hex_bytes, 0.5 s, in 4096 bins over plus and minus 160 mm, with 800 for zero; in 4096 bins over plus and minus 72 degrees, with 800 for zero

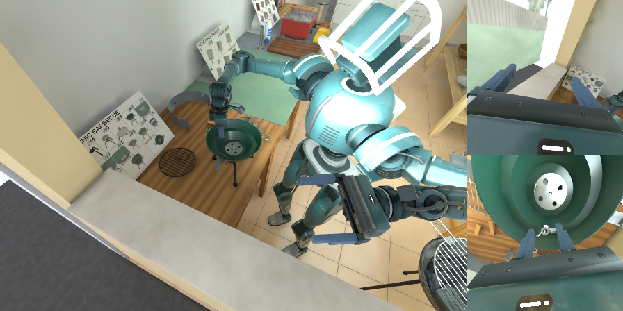R -54 705 696, -1 100 1, 7 1 -100, 41. L 153 410 194, -100 7 -3, -3 -1 100, 110. Base. Camera 941, 0 78 62, 100 0 0

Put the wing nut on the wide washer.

99D95C9E37FE7F867CB87800800800800800800000800800800
